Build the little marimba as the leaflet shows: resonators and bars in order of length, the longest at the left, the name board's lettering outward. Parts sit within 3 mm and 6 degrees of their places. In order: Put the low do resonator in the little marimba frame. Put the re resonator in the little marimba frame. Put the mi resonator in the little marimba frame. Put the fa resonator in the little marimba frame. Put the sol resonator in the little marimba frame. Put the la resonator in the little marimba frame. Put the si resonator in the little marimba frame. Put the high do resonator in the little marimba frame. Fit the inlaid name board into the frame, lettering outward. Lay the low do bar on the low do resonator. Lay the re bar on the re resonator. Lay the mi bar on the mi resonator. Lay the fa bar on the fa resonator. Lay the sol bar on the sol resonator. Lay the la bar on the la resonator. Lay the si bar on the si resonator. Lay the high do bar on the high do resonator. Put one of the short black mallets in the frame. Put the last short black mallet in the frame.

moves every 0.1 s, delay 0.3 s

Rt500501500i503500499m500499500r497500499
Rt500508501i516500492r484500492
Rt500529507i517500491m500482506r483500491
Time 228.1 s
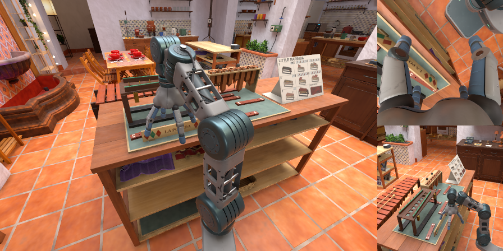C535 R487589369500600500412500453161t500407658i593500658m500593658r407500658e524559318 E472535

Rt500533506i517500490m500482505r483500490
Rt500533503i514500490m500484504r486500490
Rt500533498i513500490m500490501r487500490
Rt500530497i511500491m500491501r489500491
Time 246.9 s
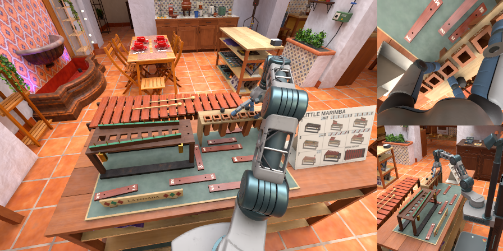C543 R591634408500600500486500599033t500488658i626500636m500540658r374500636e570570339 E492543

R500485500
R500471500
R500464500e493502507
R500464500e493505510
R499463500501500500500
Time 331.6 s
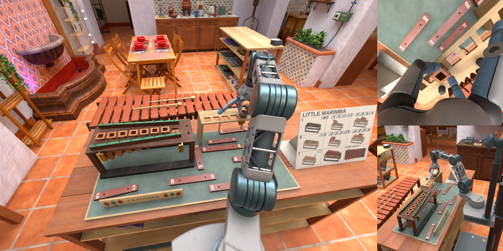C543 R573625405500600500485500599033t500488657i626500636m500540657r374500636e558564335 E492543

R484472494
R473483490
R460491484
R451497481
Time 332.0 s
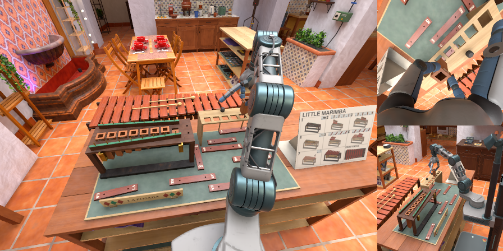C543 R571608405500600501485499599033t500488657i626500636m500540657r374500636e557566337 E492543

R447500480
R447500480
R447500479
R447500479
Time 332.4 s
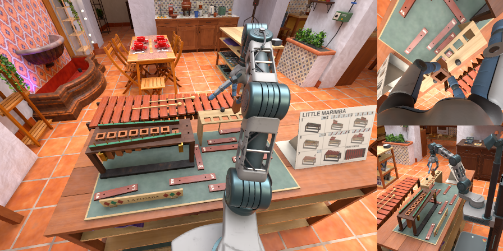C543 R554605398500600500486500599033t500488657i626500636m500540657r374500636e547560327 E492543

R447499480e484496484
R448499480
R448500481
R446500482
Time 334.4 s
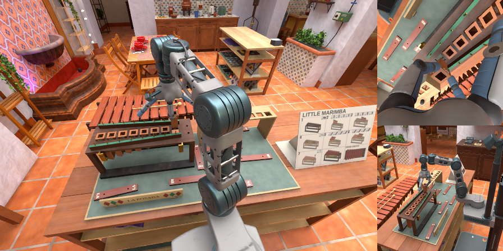C543 R485609376500600500485500599033t500488657i626500636m500540657r374500636e522557315 E492543

R499527500
R500530500
R500525500
R500517499
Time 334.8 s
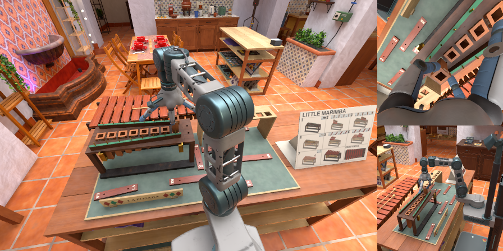C543 R485619376500600500485500599033t500488657i626500636m500540657r374500636e523557314 E492543

R500509499
hold
hold
hold
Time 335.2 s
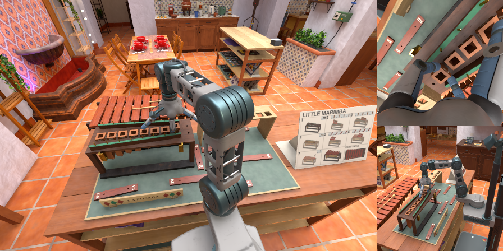C543 R485629376500600500485500599033t500488657i626500636m500540657r374500636e523557314 E492543

Rt500492500m500508500
Rt500489499m500511500
Rt500489499m500512500
Rt500490500m500504500
Rt500492504m500501501
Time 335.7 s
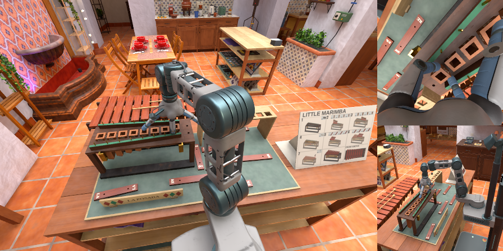C543 R485629376500600500485500599039t500485657i626500636m500543657r374500636e523557314 E492543

Rt500496506m500499501
Rt500507503m500498502
Rt500510501
Rt500510501m500499500
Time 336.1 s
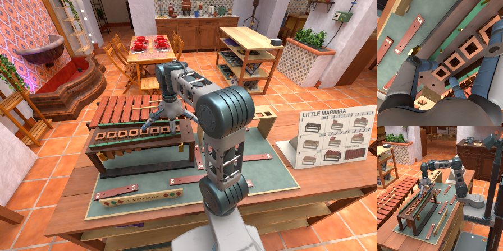C543 R485628376500600500485500599047t500481654i626500636m500546657r374500636e523557314 E492543

Rt500506500
Rt500498500m500500499
Rt500494499
Rt500493500
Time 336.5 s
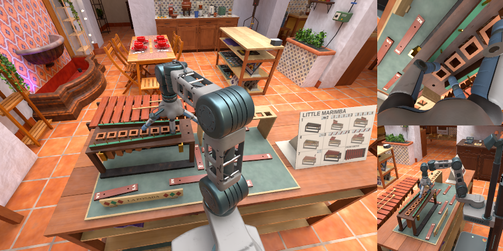C543 R485629376500600500485500599035t500491658i626500636m500544658r374500636e523557314 E492543

R500496500t500494500m500501500
R500490500t500492500
R501486500t500493500
R500487500t500499500
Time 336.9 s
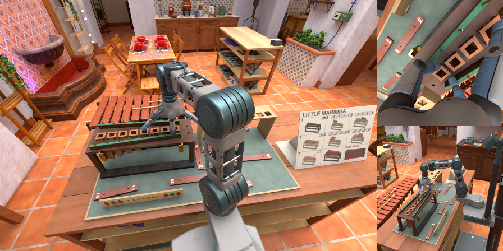C543 R485629376500600500485500599039t500486657i626500636m500544658r374500636e523557314 E492543

R500491500t500503500
Rt500504500
R500499500t500503500
hold
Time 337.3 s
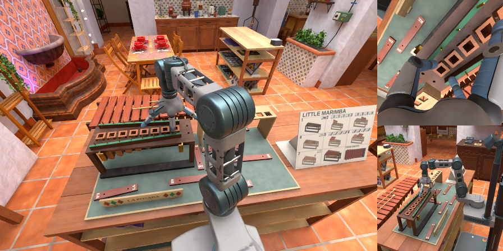C543 R485623376500600500485500599046t500480657i626500636m500545658r374500636e523557314 E492543

hold
R498490495t500490500i470500519m500494500r530500519
R497481489500501500500i455500522m500488500r545500522
R494484481500507500500m500488500
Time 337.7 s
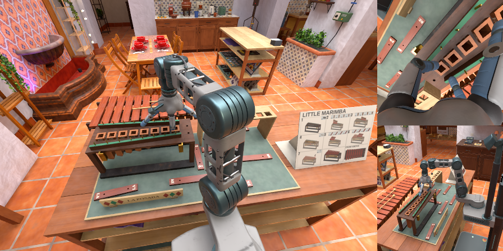C543 R485623376500600500485500599042t500484657i626500636m500545658r374500636e523557314 E492543

R492494475500514500500i475500506m500487500r525500506
R489499467500518500500i484500502m500494500r516500502
R488499461499519500500i487500500m500494500r513500500
R487499458499519500500i488500500m500496500r512500500
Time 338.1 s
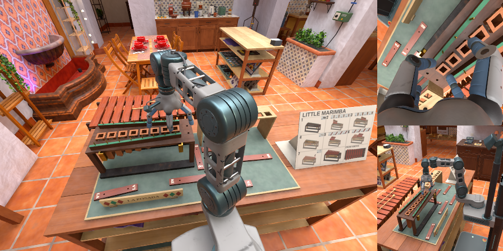C543 R483617369500600500496500600040t500474657i583500657m500533658r417500657e523556308 E492543

R487500458500519500500i488500500r512500500
R486501458500519500500i488500500r512500500
R487501459499519500500i488500500r512500500
R487503463499519500500i488500500r512500500e505502482
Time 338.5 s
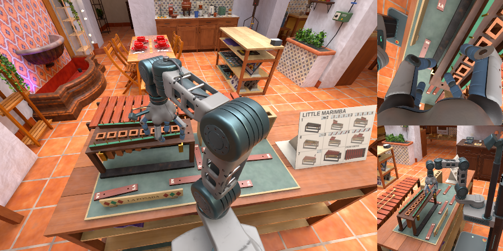C543 R478617351500600501524499597034t500474657i568500657m500527658r431500657e525556296 E492543

R487506466499519500500i488500500r512500500
R485513468500516500500i488500500r512500500
R483521469500512500500i488500500r512500500
R481531471499507500500i488500500r512500500
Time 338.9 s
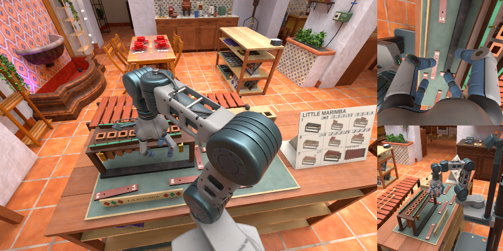C543 R472619335500600500550500587033t500474657i554500658m500526658r446500658e527557288 E492543

R479540475i488500500r512500500
R479546480500500501500i488500500r512500500
R480548484500499502500i488500500r512500500
R484547488499499503500t500502499i497500499m500496498r503500499
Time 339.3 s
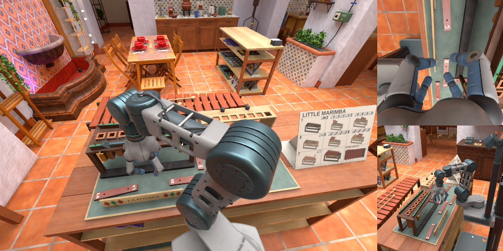C543 R464632323500600500560500580033t500474657i540500658m500526658r460500658e524557285 E492543

R488544492499500503500t500510496i488500495m500485494r512500495
R494537496t500502500i496500499m500497499r504500499
R498528499t500505498i487500496m500491496r513500496
R500515500t500494502i501500502m500509503r499500502
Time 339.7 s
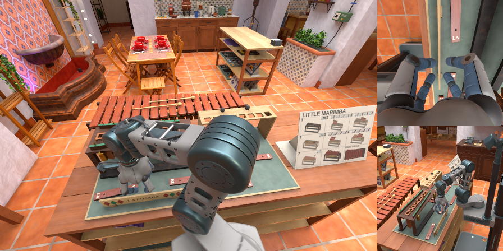C543 R457652317498600499560502580025t500477656i530500656m500521656r470500656e516556287 E492543

R500505500i501500503m500508503r499500503
Ri504500503r496500503
hold
R500500501
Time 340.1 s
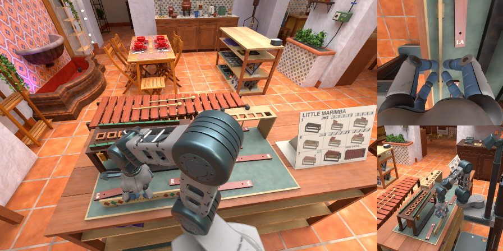C543 R456659317497600499560502580027t500476657i524500656m500522656r476500656e512555289 E492543

hold
hold
R500500501
hold
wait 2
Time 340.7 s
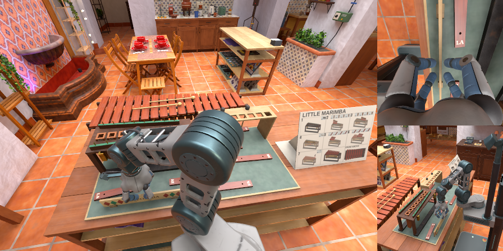C543 R456659317497600499560502580033t500474657i526500657m500526658r474500657e512555289 E492543

R500508500
R500516500
R500519500
R501517500
R501510500
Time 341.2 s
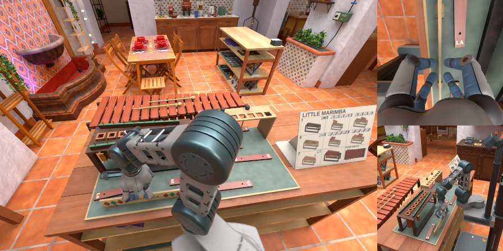C543 R456662317497600499560502580033t500474657i526500657m500526658r474500657e510555290 E492543

hold
hold
hold
hold
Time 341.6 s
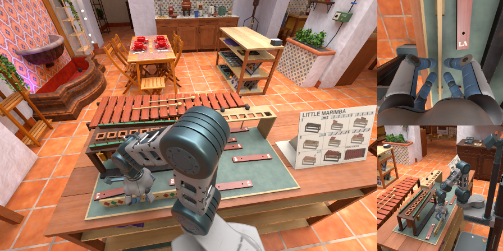C543 R456667317497600499560502580033t500474657i526500657m500526658r474500657e507555292 E492543

hold
R500500499
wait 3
Rt500504500i495500500m500495500r505500500
hold
Rt500505500i495500500m500495500r505500500
Rt500505500i495500500m500495500r505500500
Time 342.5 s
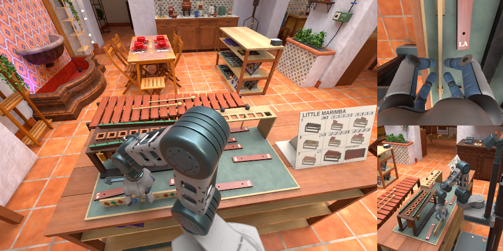C543 R456667317497600499560502580031t500475657i525500658m500525658r475500658e507555292 E492543

Rt500504500i495500500m500495500r505500500
Rt500505500i495500500m500495500r505500500
Rt500505500i495500500m500494500r505500500
Rt500503499i495500498m500494498r505500498
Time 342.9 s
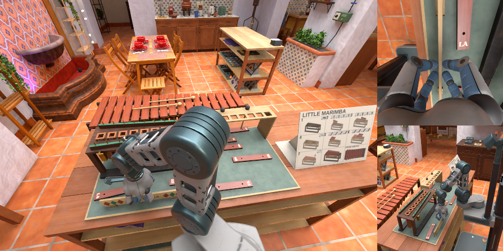C543 R456667317497600499560502580018t500481657i519500658m500519658r481500658e507555292 E492543

Rt500509495i484500491m500484491r516500491
Rt500516490i474500483m500474483r526500483
Rt500518489i472500481m500471480r528500481
Ri473500482m500473481
Rt500516490i474500483m500473482
hold
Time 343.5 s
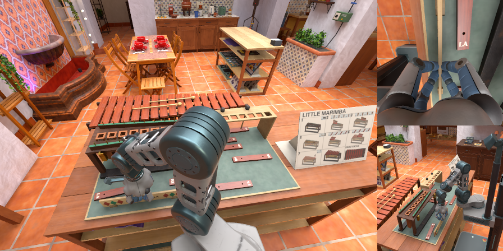C543 R456667317497600499560502580010t500485656i514500656m500514657r485500657e507555292 E492543

R500494500
R500484500
R500471500
R500459500500500499500
R500451500501500498500
R500447500501500498500
